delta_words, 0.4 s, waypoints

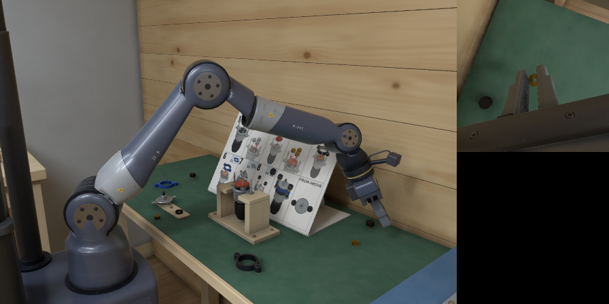R 368 419 863, 49 87 -11, -24 1 -97, 13. Base. Camera 492, 0 28 96, 100 1 0

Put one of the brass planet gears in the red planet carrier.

R left 139 up 83 away 30 cw 9 close 13 B500500500
